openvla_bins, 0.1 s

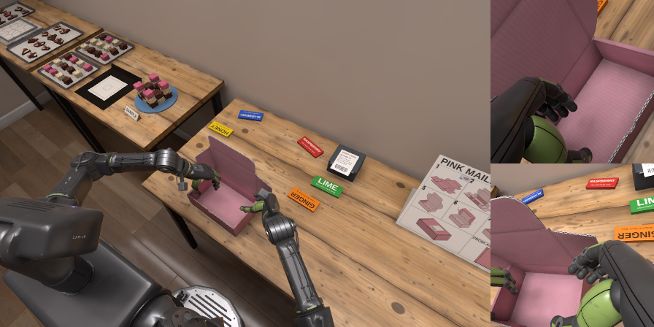R 19 130 955, -68 7 73, 64 -44 64, 59, tips 15 10 125, 21 84 126, 4 84 125, -13 85 122, -28 87 109. L -146 100 1088, 3 67 74, -91 32 -25, 51, tips 15 -15 124, 21 -81 125, 4 -82 125, -12 -82 121, -28 -84 110. Base. Camera 1842, -8 -60 -80

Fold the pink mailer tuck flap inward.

131 126 126 127 123 142 160 128 128 128 128 128 128 128 128 128 128 128 128 128 128 128 137 139 141 131 125 128 130 127 130 128 128 127 128 128 128 128 128 130 128 128 128 128 128 128 128
